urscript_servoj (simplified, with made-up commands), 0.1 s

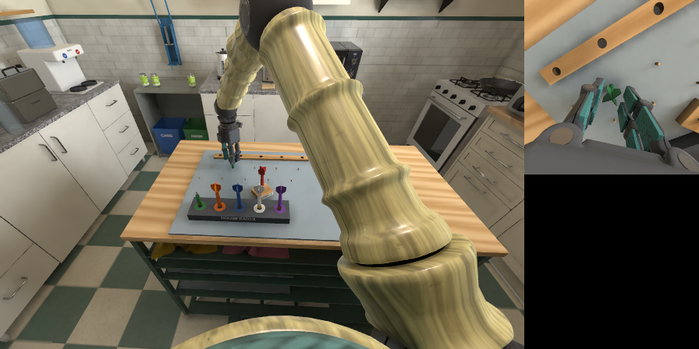R joints 126 -1 2 79 -1 -48 73, 887 -202 74, -1 0 -100, -94 -33 1, 34. Torso joints 679. Base. Head -23 41. Camera 128 -33 636, 70 -29 -66, -38 -92 0
servoj([2.2019, -0.0098, 0.0269, 1.3762, -0.0211, -0.8339, 1.2680])
rq_move(176)
set_torso([0.679])
set_base([0.000, 0.000, 0.0000])
set_head([-0.3933, 0.7164])

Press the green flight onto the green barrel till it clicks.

servoj([2.1863, -0.0111, 0.0255, 1.3780, -0.0196, -0.8152, 1.2671])
set_base([0.000, 0.000, 0.0001])
